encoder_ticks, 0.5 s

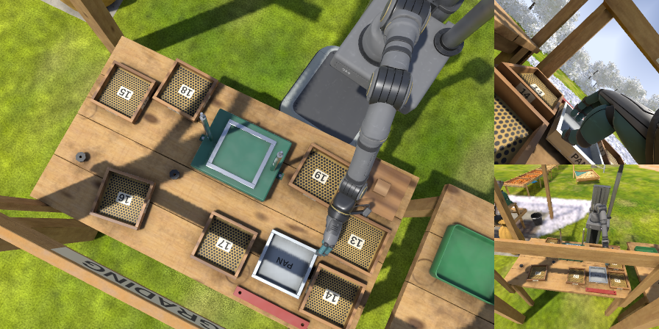R joints -13 62 11 85 19 -35 -21, 657 204 74, 48 9 -87, 86 15 48, 26, tips 13 20 104, 18 58 105, 4 59 105. Torso joints 527. Base. Camera 740 -37 1276, -13 -7 -99, -58 82 1
1904,2751,2169,3011,2263,1654,1807,26,13,20,104,18,58,105,4,59,105,527,0,0,2048

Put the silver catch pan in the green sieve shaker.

2020,2783,2181,2961,2093,1703,1889,26,13,20,104,18,59,105,4,59,105,527,0,0,2048
